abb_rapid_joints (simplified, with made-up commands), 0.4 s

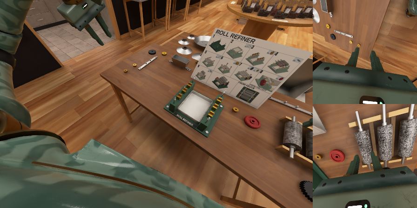R joints 99 60 -96 70 -120 102 -7, 543 -473 933, -1 0 -100, -26 -97 0, 34. L joints 89 70 -45 113 141 -140 -13, 462 378 1144, 36 0 -93, -90 26 -34, 34. Torso joints 294. Base. Camera 150 29 1318, 53 23 -82, 40 -92 0
T_ROB_R: MoveAbsJ [99.0,60.0,-95.9,70.4,-119.6,102.4,-6.5], v10, fine, tool0;
T_ROB_R: g_MoveTo 33.6;
T_ROB_L: MoveAbsJ [89.4,69.9,-44.8,113.4,140.7,-139.6,-12.6], v10, fine, tool0;
T_ROB_L: g_MoveTo 33.6;
Set_torso [293.7];
Set_base [0.0,0.0,0.0];

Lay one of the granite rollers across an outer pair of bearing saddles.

T_ROB_R: MoveAbsJ [98.0,60.2,-95.6,70.9,-119.6,101.2,-5.6], v10, fine, tool0;
Set_base [0.2,0.0,0.0];
